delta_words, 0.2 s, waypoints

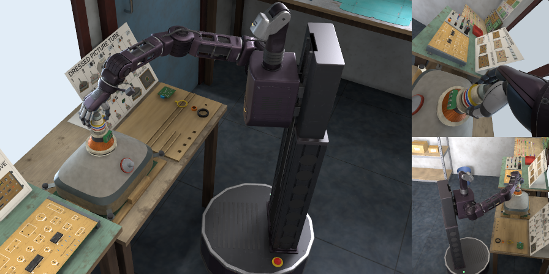R -317 1067 1159, -4 100 0, -80 -3 -59, 52, tips 13 7 104, 18 72 105, 3 72 105, -10 72 103, -23 74 92. Base. Camera 2067, 2 70 72, 100 -3 0

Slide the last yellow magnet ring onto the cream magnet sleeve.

R up 4 open 1t500500500i500500500m500500500r500500500l500500500 B500500500
